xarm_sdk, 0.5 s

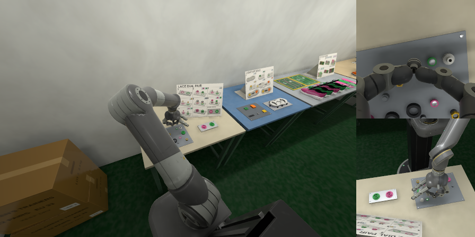R 602 -188 71, 19 -7 -98, -39 -92 0, 3, tips 0 -16 158, 30 117 164, 0 10 160, -30 118 163. Camera 10 114 777, 62 -37 -70, -52 -86 0
arm.set_servo_cartesian([601.9, -188.0, 71.1, -179.8, -11.6, -22.8])
arm.set_gripper_position(16)
arm.move_thumb(0.0, -16.4, 158.5)
arm.move_index(30.3, 116.9, 163.6)
arm.move_middle(0.0, 9.7, 160.2)
arm.move_ring(-30.3, 117.7, 163.1)

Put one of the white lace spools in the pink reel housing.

arm.set_servo_cartesian([554.3, -278.0, 96.5, -179.8, -28.3, -29.0])
arm.set_gripper_position(3)
arm.move_thumb(0.0, -14.3, 157.1)
arm.move_index(30.3, 116.3, 164.1)
arm.move_middle(0.0, 6.3, 158.7)
arm.move_ring(-30.3, 114.7, 165.2)
